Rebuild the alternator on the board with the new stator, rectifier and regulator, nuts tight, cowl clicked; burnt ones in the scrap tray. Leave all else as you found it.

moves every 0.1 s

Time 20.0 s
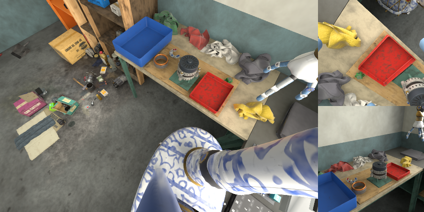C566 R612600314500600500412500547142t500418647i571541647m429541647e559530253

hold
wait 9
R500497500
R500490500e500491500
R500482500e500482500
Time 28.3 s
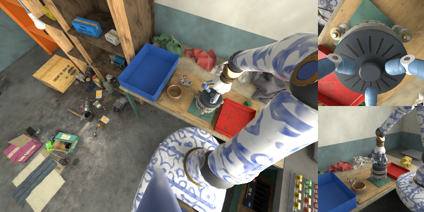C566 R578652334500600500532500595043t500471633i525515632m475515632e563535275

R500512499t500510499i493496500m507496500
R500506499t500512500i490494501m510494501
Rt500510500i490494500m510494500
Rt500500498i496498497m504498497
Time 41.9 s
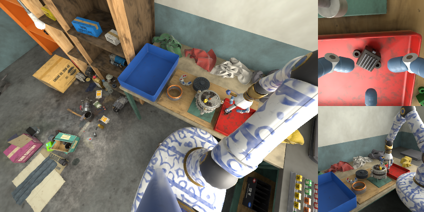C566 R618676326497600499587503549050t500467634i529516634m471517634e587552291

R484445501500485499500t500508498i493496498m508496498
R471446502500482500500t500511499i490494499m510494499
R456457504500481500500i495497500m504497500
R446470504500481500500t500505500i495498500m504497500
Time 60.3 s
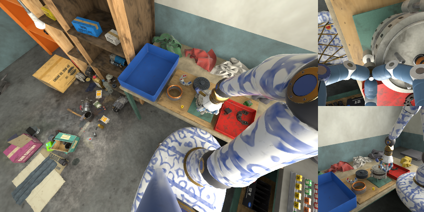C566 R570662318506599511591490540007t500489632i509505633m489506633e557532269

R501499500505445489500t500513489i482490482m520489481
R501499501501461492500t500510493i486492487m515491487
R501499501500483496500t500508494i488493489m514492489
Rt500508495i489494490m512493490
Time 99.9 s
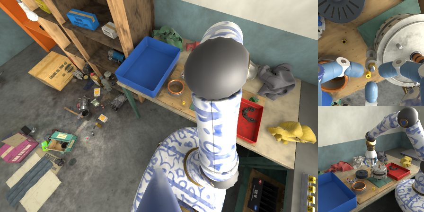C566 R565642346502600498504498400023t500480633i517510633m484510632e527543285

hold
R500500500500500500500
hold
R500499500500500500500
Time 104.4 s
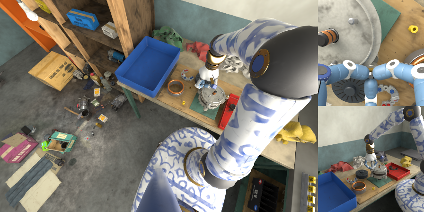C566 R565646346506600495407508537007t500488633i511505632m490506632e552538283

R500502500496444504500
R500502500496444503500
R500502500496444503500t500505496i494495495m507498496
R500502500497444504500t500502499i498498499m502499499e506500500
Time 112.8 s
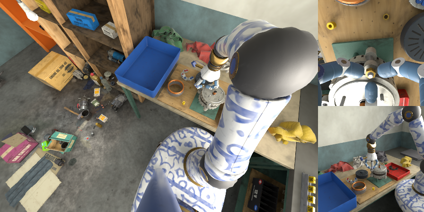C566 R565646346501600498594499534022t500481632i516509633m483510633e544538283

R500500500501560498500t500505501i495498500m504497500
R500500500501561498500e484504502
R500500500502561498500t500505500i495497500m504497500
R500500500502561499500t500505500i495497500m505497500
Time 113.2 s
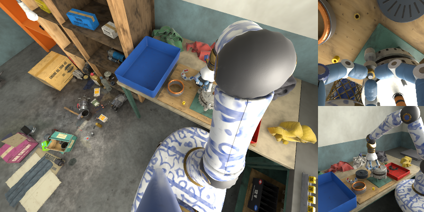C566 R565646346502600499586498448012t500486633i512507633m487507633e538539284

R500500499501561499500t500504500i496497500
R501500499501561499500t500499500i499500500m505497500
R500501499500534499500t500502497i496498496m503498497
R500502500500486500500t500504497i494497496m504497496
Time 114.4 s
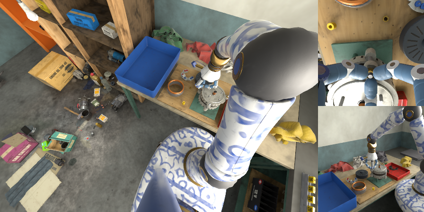C566 R565646346500600500583500556009t500487633i510506633m489506633e545538282

R500501499500437500500
R501501499500437500500i490492492m510494492
R501501499500437501500t500509494i489491491m511493491e508500499
R501501499499437500500
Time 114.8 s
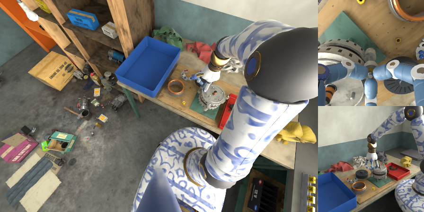C566 R565646346500600501508499600009t500487633i510506633m489506633e549537281

R501501499499438500500t500510493i488491490m512493490
R501501499500438500500
R501501499500437500500t500511493i487490489m513492489
R501501499500437500500
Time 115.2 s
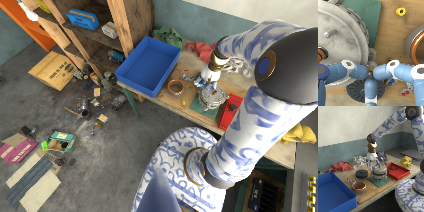C566 R565646346500600500427500568009t500487633i510506633m489506633e553537281

R501501499500437500500
R501501499500437500500
R501501500500437500500
R501501500500437500500
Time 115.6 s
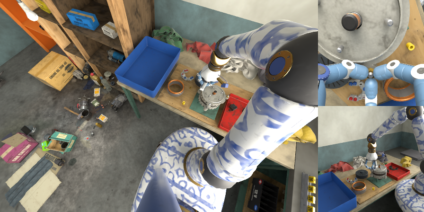C566 R565646346500600500401500486009t500487633i510506633m489507633e557536280

R501501500500437500500t500506497i493494495m507495495
R501501500500437500500t500501500i499500500m501500500e505500499
R501501500501451500500t500499500i501500500m499501500
R501501500501474500500t500498500i502501500m499501500
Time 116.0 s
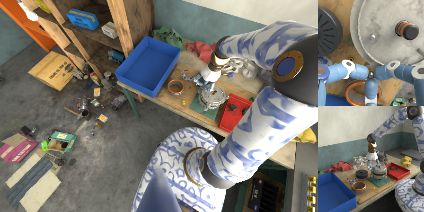C566 R565646346500600501438500422010t500487633i510507633m488507633e559536280

Rt500497500i503501500m498502500
R500501500t500496500i503501500m497502500
Rt500495500i505502500m495503500
Rm496502500
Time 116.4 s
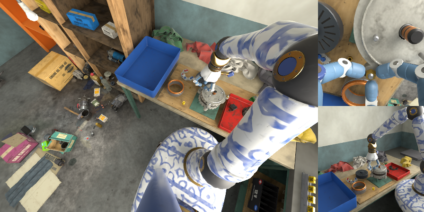C566 R565646346500600501440500420020t500482633i515509633m485509633e559536280

hold
R500499500500513500500m499500500
R500499500500536500500
R500499500500553500500
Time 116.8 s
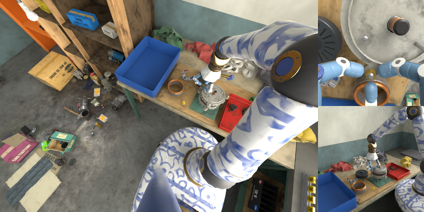C566 R565646346500600501417500444023t500480633i516510633m483510633e558536280

R500500500500559500500
R500500500499560500500
R500500500499561500500
R500500500500561500500
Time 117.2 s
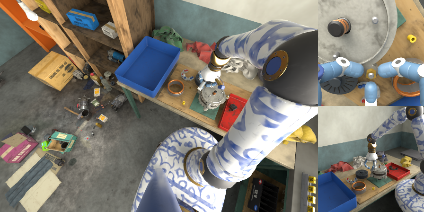C566 R565646346500600500404500529023t500480633i516510633m483510633e556537280

R500500500500560500500
R500500500500560500500
R500500500500560500500
R500500500500560500500e489500502
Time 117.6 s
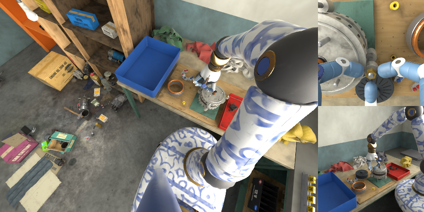C566 R565646346500600500461500592023t500480633i516510633m483510633e553537281

R500500500500560500500
R500500500500560500500
R500500499500560500500
R500499499500560500500
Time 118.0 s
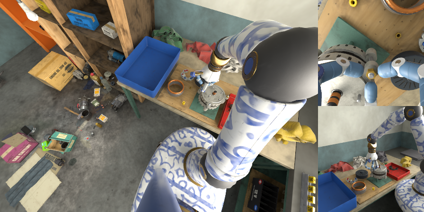C566 R565646346500600500546500589023t500480633i516510633m483510633e548537281

R500499500500560500500
R501500500500560500500t500506500i496497500m504498500
R501500500500560500500e486503503
R500500500500560500500t500505500i495497500m504497500
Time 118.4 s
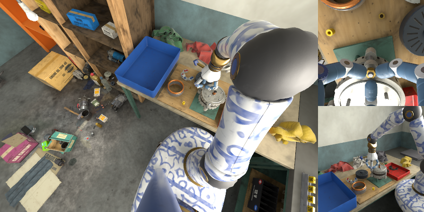C566 R565646346499600500598500521015t500485633i513507633m486508633e544538282

R499500500500559499500t500504500i495498500m505497500
R500500500500559499500t500504500i495498500
R500500500500560500500t500499500i499500500m505498500
Rt500502498i496498497m503498498
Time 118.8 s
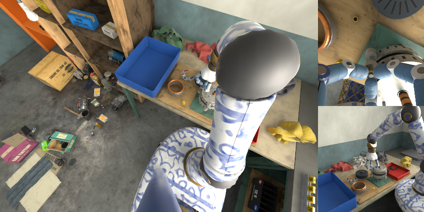C566 R565646346500600500581500441010t500487633i511506634m489506634e539539283

R501501500500489500500t500504497i494497495m505497496
R500501500500454500500m504497496
R500501500500442500500i495497497
R500501500500441500500m506497496
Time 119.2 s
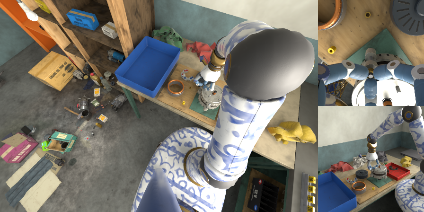C566 R565646346500600500600500498009t500487632i510507633m489506633e542538283

R500501499500441500500i494495496
R500501499500441500500t500505497i494495495m507496495
R500501499500441500500i493494495m508495494
R500501500499441500500t500506497i492494494
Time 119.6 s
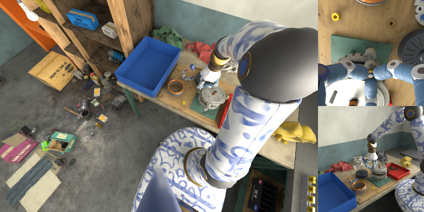C566 R565646346500600501568499574009t500487632i511506633m489506633e547537281

R500501500499441500500t500506496i491494493m509495493e507500500
R500501499500441501500t500507496i491493493m510494492
R501501499500441501500
R501501499500441500500t500508495i489492492m511493491
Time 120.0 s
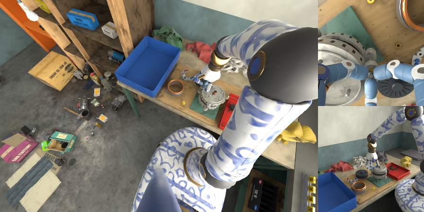C566 R565646346500600500489500599009t500487632i511506633m489506633e550537281

R500501499500441500500
R500501500500441500500t500509494i488491490m512492490
R500501500500441500500i487491490m513492489
R501501500500441500500
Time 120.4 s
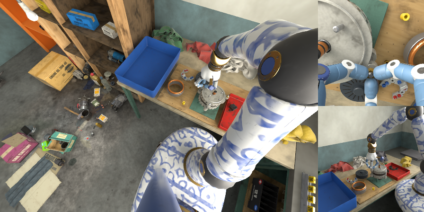C566 R565646346500600500418500558009t500487632i511506633m489506633e554536280

R501501500500441500500t500511493i486490489m514491488
R501501500500441500500e504500500
R500501500500441500500
R500501500500441500500
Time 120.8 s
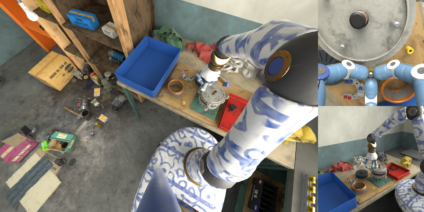C566 R565646346500600500403500477009t500487632i511506633m489506633e556536280

R501501500500441500500
R501501500500441500500t500505497i493495495m508495495
R500501500500441500500t500499500i500499500m501500500
R500501500500454500500i501500500m499500500
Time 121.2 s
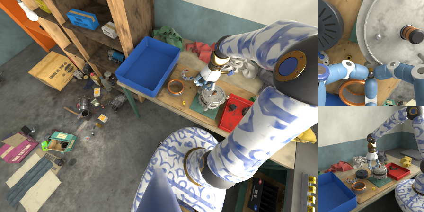C566 R565646346500600500452500412009t500487632i511506633m489506633e560537280

R500501500500477501500t500498500i502501500m498501500
R501501500500493500500t500497500i503501500m498502500
Rt500497500i503502500m497502500
R500500500t500495500i505503500m495503500
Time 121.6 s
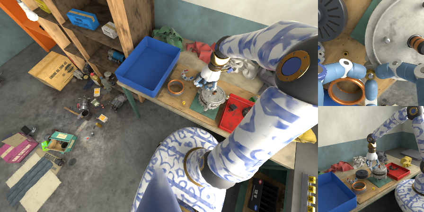C566 R565646346500600500462500407016t500483632i514508633m486508633e561537280

hold
Rt500498500
R500500500500513500500
R500500500500536500500
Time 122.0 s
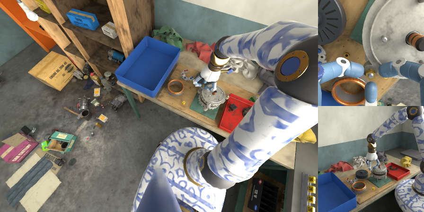C566 R565646346500600500450500414023t500481632i517510633m483510633e560537280

R500500500500553500500
R500499500501558500500
R500499500500559500500
R500500500500560500500
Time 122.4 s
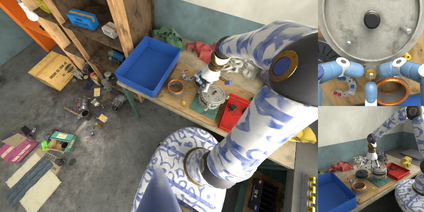C566 R565646346500600500402500481023t500481632i517510633m483510633e558536280

R500500500500560500500
R500500500500559500500e489500502
R500500500500559500500
R500500500500559500500
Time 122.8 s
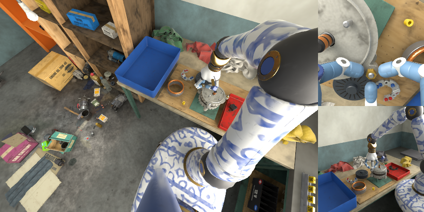C566 R565646346500600501422500562023t500481632i517510633m483510633e554537280

R500500500500560500500
R500500500500560500500
R500500500500559500500
R500500499500559500500
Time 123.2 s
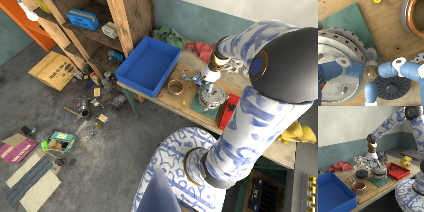C566 R565646346500600501497499600023t500481632i517510633m483510633e551537281

R500500500500559500500
R500500500500559500500
R500499500500560500500t500506500i496497500m505497500e488502502
R500499500500560500500
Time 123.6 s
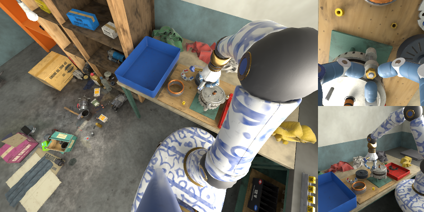C566 R565646346500600500575500566018t500484633i515509633m485509633e547537282

R500500500500559500500t500505500i495497500m505497500
R500500500500559500500t500504500i495497500m505497500
R500500500500559500500t500504500i495497500m505497500
R500500500500559500500t500499500i499500500m505497500
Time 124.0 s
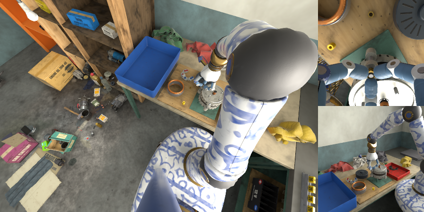C566 R565646346500600500599500486009t500487633i511506634m489506634e542538283

Rt500503498i495497496m505497496
R501501500500488500500t500503497
R500501500501453500500
R500501500501441500500
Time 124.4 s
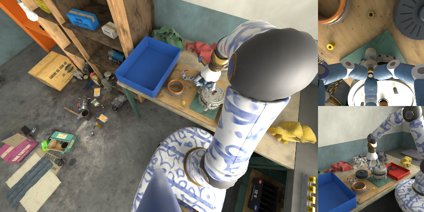C566 R565646346500600501600500509009t500487632i511506633m489506633e543538282

R500500500500439500500t500504498i495497497m505497496e508498499
R500500500500439500500i494496496m506496495
R500500500500440500500t500505497i494496495
R500500500500441500500i493495495m508495494
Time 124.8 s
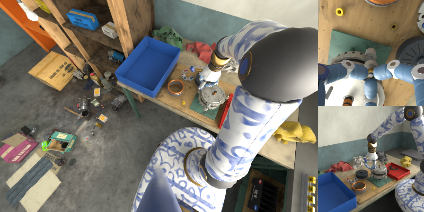C566 R565646346500600501557500582009t500487632i511507633m489506633e547537281

R500500500500441500500
R500500499500440500500t500506496i492494494m509494493
R500500499500440500500
R500500499500440500500t500507495i491493492m511494491
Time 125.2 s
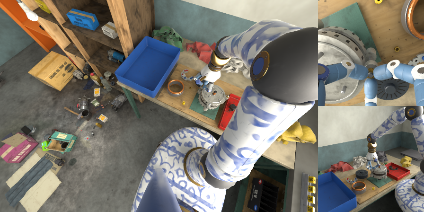C566 R565646346500600501473499596009t500487632i511507633m489506633e551537281

R500500499500440500500
R501500499500441500500t500508494i489492491m512493490
R501500499500441500500
R501500500500440500500t500509494i488491490m513492489e504500499
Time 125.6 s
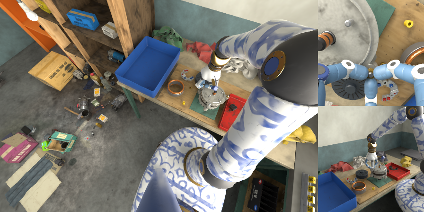C566 R565646346500600500409500542009t500487632i511507632m489506633e555536280

R501500500500440500500
R501500500500441500500t500510493i487491489m514491488
R501500500500441500500
R501500500501440500500
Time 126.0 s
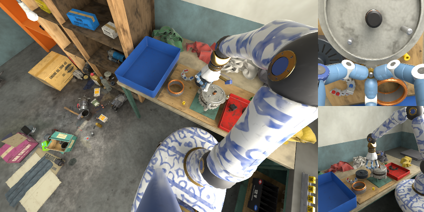C566 R565646346500600500410500457009t500487632i511507632m489506633e557536280

R501500500501440500500t500505497i493495495m507495495
R501500500500441500500t500501500i499500500m501500500
R501500500500454500500t500499500i501500500m499501500
R500500500500476500500t500498500i502501500m499501500
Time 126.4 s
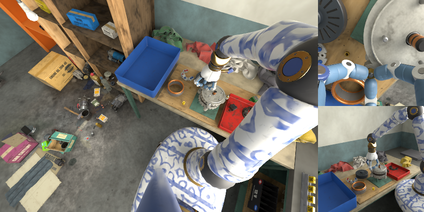C566 R565645346500600500462500408010t500487632i511507633m488506633e561536279

R500501500t500497500i503501500m498502500
Rt500496500i503502500m498502500
Rt500496500i505502500m495503500
Rt500497500
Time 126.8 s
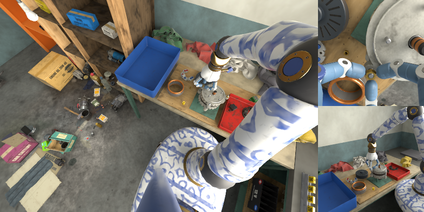C566 R565646346500600500464500407019t500482632i515509632m485509633e561537279

R500499500500501500500
R500500500500517500500
R500500500500540500500
R500500500500554500500
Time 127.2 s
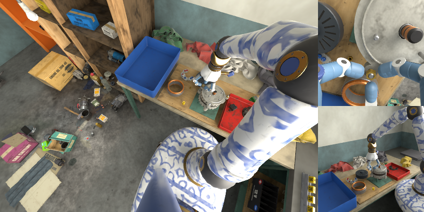C566 R565646346500600500432500427023t500481632i517510633m483510633e560537280

R500500500500558500500
R500500500500558500500
R500500500500558500500e489500501
R500500499500558500500
